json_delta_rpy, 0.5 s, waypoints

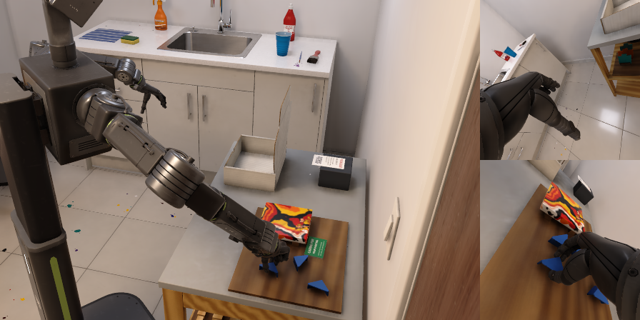R 361 -517 854, -1 -1 -100, 94 35 -1, 26, tips 13 20 104, 20 58 106, 5 59 105, -8 34 53, -18 33 48. L 466 352 973, 0 0 -100, -100 0 0, 81, tips 13 10 103, 18 -89 104, 3 -90 105, -11 -90 102, -24 -88 86. Base. Camera -294 -1221 1763, 52 68 -51, 80 -60 2

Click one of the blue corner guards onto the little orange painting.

{"right": {"position": {"x": 47.5, "y": 20.1, "z": 45.7}, "rotation": {"roll": 0.0, "pitch": -0.4, "yaw": -4.0}, "grip": 0.28, "thumb": {"thumb_x": 0.1, "thumb_y": 1.5, "thumb_z": -0.1}, "index": {"index_x": -0.2, "index_y": -1.0, "index_z": -1.0}, "middle": {"middle_x": 0.0, "middle_y": -1.5, "middle_z": -0.9}, "ring": {"ring_x": -0.1, "ring_y": 0.1, "ring_z": -0.1}, "little": {"little_x": 0.2, "little_y": 0.0, "little_z": 0.4}}, "left": {"position": {"x": -0.2, "y": 0.2, "z": 0.0}, "rotation": {"roll": 0.0, "pitch": -0.1, "yaw": 0.0}}}
